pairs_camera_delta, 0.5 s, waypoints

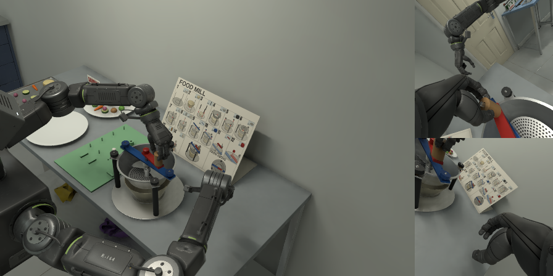R 27 202 1187, -6 79 61, 27 -57 77, 30, tips 12 18 105, 20 60 106, 6 60 106, -8 34 55, -18 33 50. L -161 56 1274, -6 79 61, -68 -48 55, 19, tips 13 -22 104, 20 -53 105, 5 -55 105, -9 -36 47, -18 -35 43. Base. Camera 1063, 5 -80 -60

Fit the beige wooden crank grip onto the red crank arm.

R: position x=+0 y=+0 z=-1 rotation rx=+0.1 ry=-0.2 rz=-0.6 grip=-1 thumb thumb_x=+0 thumb_y=+0 thumb_z=+0 index index_x=+0 index_y=+0 index_z=+0 middle middle_x=+0 middle_y=+0 middle_z=+0 ring ring_x=+0 ring_y=+0 ring_z=-1 little little_x=+0 little_y=+0 little_z=-1 | L: position x=+9 y=-4 z=+8 rotation rx=+0.2 ry=-4.0 rz=-2.8 grip=-14 thumb thumb_x=+0 thumb_y=-13 thumb_z=-3 index index_x=-1 index_y=+4 index_z=-1 middle middle_x=+0 middle_y=+9 middle_z=-4 ring ring_x=+0 ring_y=+0 ring_z=+0 little little_x=+0 little_y=+1 little_z=+1 | base forward=+0 left=+0 turn_left=+0.0
